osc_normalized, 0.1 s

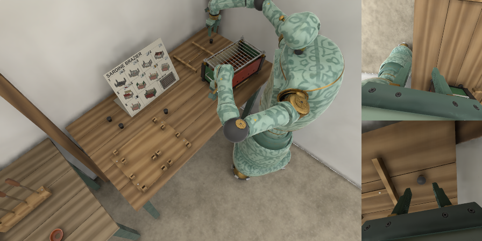R 546 -526 889, 0 1 -100, -50 -87 -1, 50. L 402 167 995, 0 0 -100, 79 -61 0, 51. Base. Camera 395 858 1912, 16 -50 -85, -97 -25 -4

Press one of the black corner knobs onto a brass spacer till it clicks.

[0.000, 0.000, 0.000, 0.000, 0.000, 0.000, 0.08, 0.000, 0.000, 0.000, 0.000, 0.000, 0.000, 0.08, 0.000, 0.000, 0.000]
